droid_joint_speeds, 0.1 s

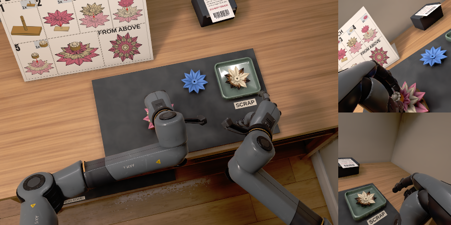R joints -6 51 -23 133 -7 -81 103, 509 -302 142, 43 11 -90, 60 -78 19, 58, tips 16 -4 124, 28 97 125, 6 44 75, -13 40 66. L joints 50 21 -70 98 14 -94 92, 552 -51 86, 4 1 -100, -97 -23 -4, 18, tips 17 -29 123, 25 -63 124, 6 -64 124, -13 -41 63. Torso joints 687. Camera 128 -9 1280, 33 -5 -94, -12 -99 1

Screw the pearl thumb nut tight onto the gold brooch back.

[-0.01, 0.00, 0.00, 0.00, 0.00, 0.00, 0.00, 0.40, 0.000, 0.000, 0.000, 0.000, 0.000, 0.000, 0.000, 0.000, 0.000, 0.000, 0.000, 0.000, -0.02, 0.78, 0.03, 0.42, 0.59, 1.65, -1.72, 0.97, 0.008, -0.017, -0.008, -0.001, 0.008, -0.010, 0.000, 0.012, -0.010, 0.000, 0.000, -0.017, 0.001]
